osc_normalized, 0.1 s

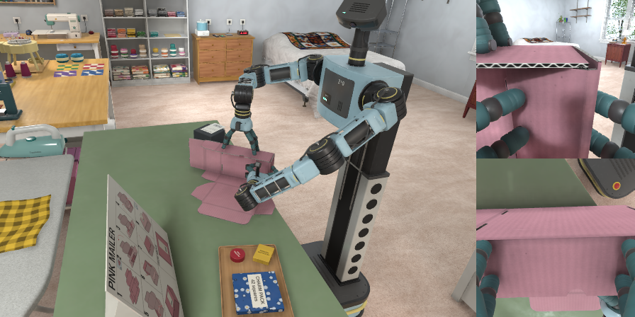R 466 -68 1028, 2 2 -100, -78 63 -1, 112, tips 19 -65 132, 19 67 131, -19 66 131, -19 -64 132. L 382 16 962, -64 -77 0, -77 64 0, 45, tips 19 30 114, 19 -32 115, -19 -31 115, -19 29 113. Base. Camera 873 1073 1655, -29 -82 -49, -95 31 4

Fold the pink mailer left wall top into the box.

[0.000, 0.000, 0.000, 0.000, 0.000, 0.000, -0.81, 0.000, 0.000, 0.000, 0.000, 0.000, 0.000, 0.000, 0.000, 0.000, 0.000, 0.000, 0.000, -0.003, 0.004, -0.002, 0.000, 0.004, 0.012, 0.20, 0.000, 0.000, 0.000, 0.000, 0.000, 0.000, 0.000, 0.000, 0.000, 0.000, 0.000, 0.000, 0.000, 0.000, 0.000]
